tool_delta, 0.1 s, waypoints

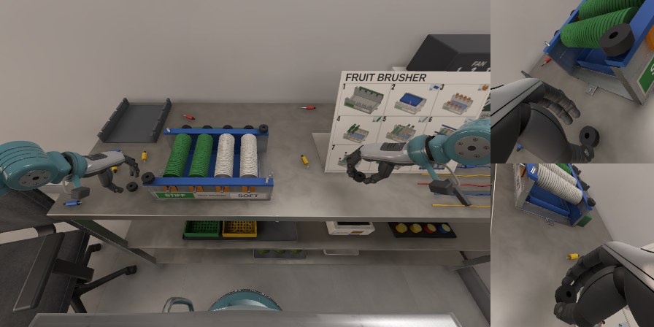R 313 424 293, 1 100 1, -71 0 70, 22, tips 15 27 124, 24 64 125, 6 64 125. L -348 463 302, 0 100 0, -33 0 -95, 42, tips 15 -18 124, 24 -75 125, 7 -76 126. Base. Head 0 52. Camera 1358, 0 78 62, 100 0 0

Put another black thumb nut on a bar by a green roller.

R578564471500500452485t501512497i500496499m500494498 L500500499500500502499t501500500i500500500m500500500 B500500500 E499500
